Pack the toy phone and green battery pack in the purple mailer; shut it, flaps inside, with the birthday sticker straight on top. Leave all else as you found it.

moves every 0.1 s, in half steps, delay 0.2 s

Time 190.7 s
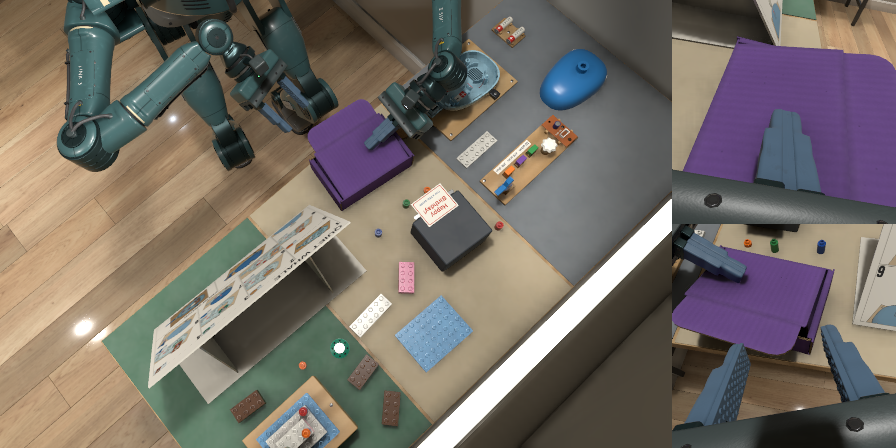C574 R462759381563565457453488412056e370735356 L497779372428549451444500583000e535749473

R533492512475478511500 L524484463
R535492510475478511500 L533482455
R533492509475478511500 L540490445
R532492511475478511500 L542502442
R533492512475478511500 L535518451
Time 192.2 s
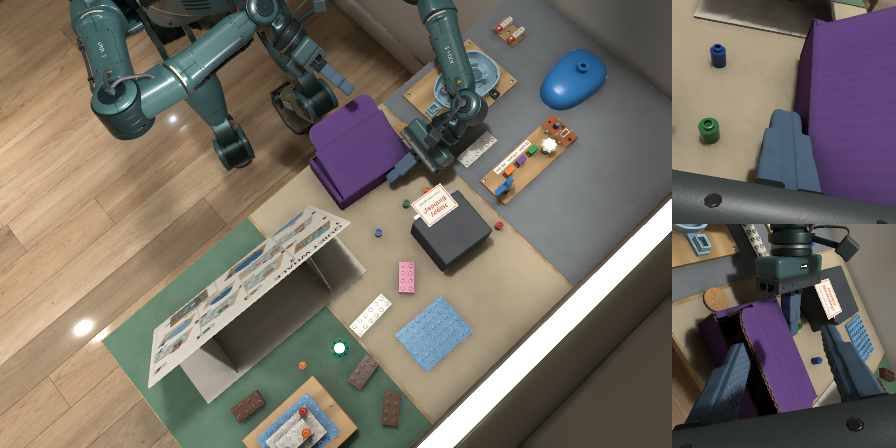C574 R489752391572555457522423440056e393717364 L509788357428550451444500583000e525753454

R514496505489490505500
hold
hold
R500500500500500500500
hold
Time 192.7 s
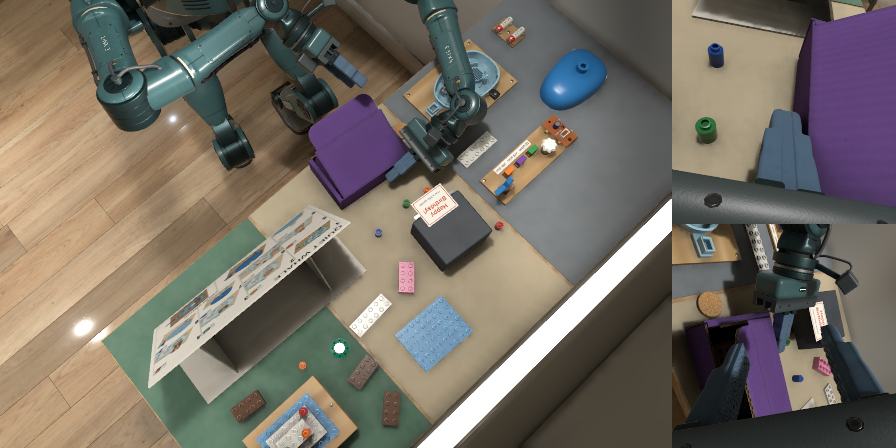C574 R493751393574553458532418452056e397714366 L509788357428550451444500583000e525753455

R500502500
R496514499495498496500
R493526500492498494500
R499522494
R505514489498500499500
R505510489
R506510492498500499500
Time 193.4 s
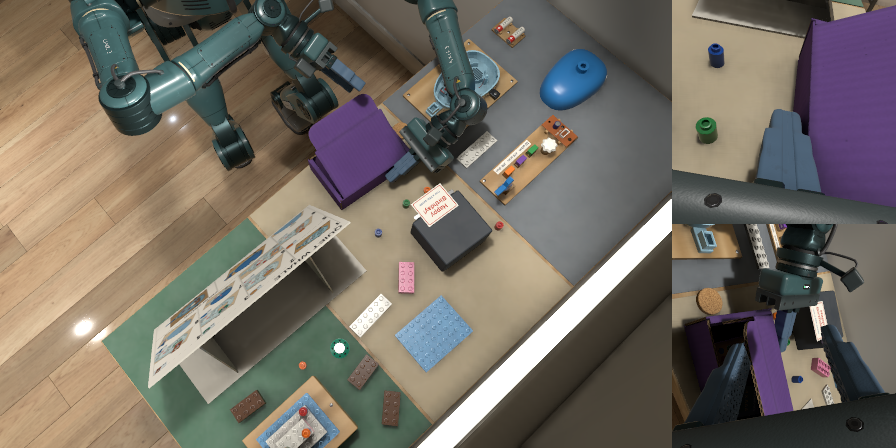C574 R493755392575549457530416456056e397716366 L509788357428550451444500583000e525753455

R505510494
R502512497496500499500
R504516495494500498500
R505520494497500498500 L499502502
R504520491495500496500
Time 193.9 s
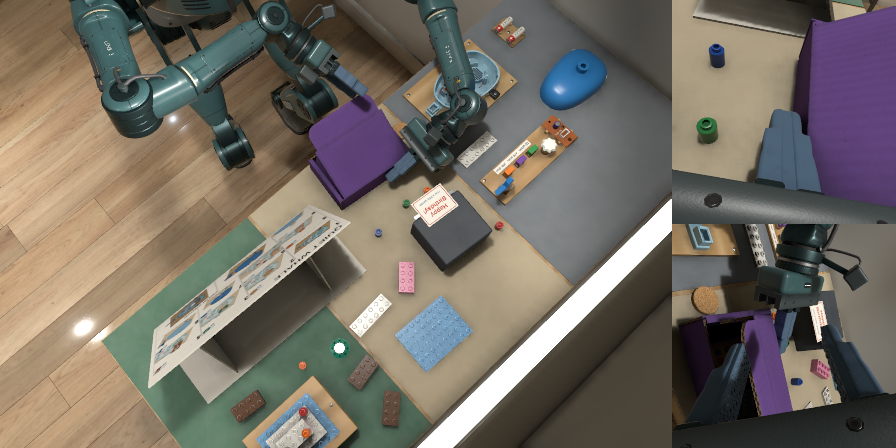C574 R494757391576548456529414457056e397718365 L509788357428550451444500583000e525753455

R504520488494502495500
R505522486494502495500
R507522483492502497500
hold
hold
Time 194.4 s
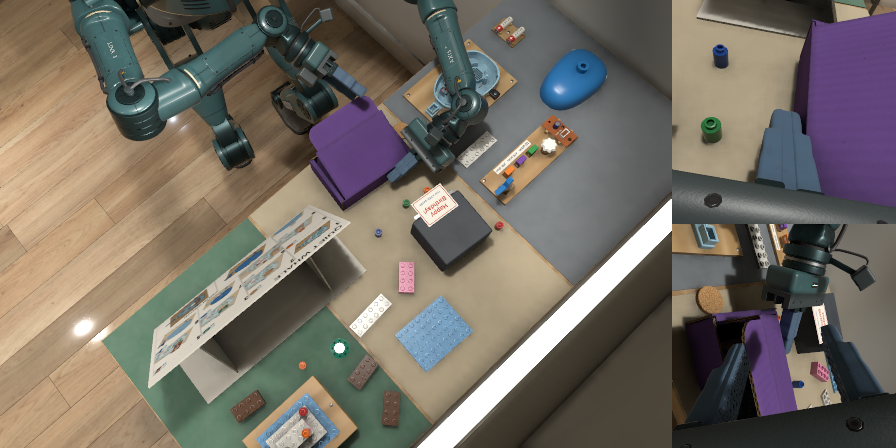C574 R493761392578544456527412460056e398721365 L509788357429550450443501582000e525753454

R509506481497504498500
hold
R510508480498504499500
R511516478505504504500
R512524474513502509500e495504496
R514526471518502513500e492498497
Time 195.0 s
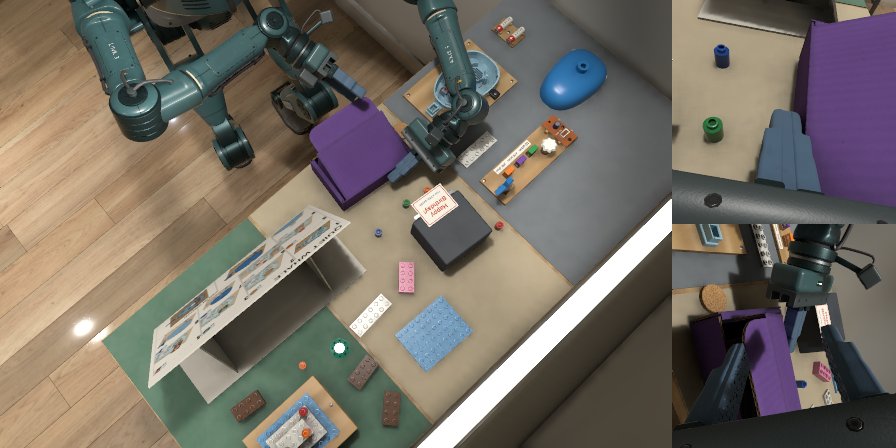C574 R493762392577546456528413460057e398722365 L510788356429550450443501582000e525753454

R514524473518504513500
R511522481522502514500
R508520486524500515500
R507514488522500514500
R506508492518500513500
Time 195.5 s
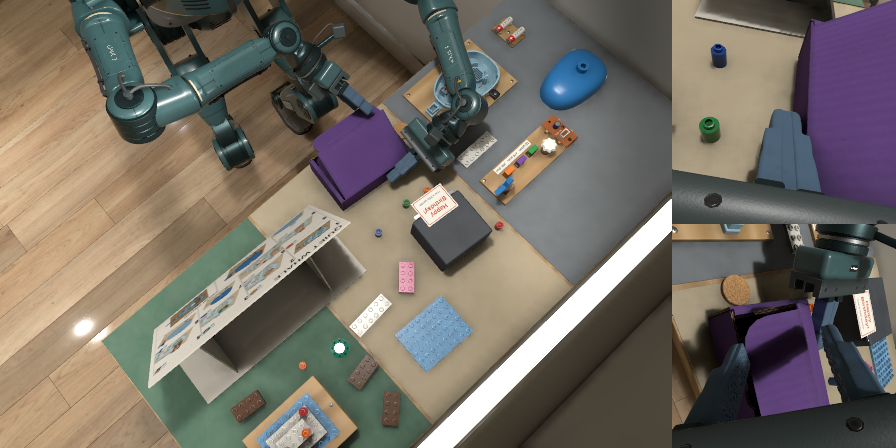C574 R496769388569564466539428443057e397722364 L509788357428550451444500583000e525753454

R505508489516502512500
R507508488513502509500
R505506489508500506500
hold
hold
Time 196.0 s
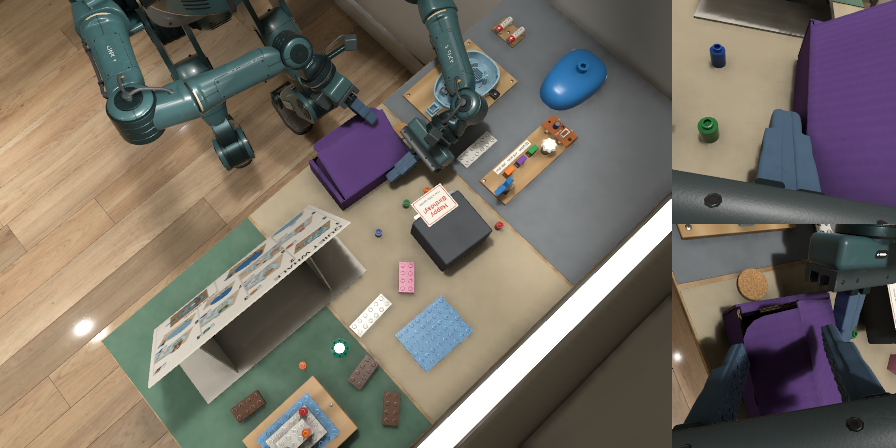C574 R497771386561576477547442433057e397722364 L509788357428550451444500583000e525753455

R502500497498502499478
hold
hold
hold
hold
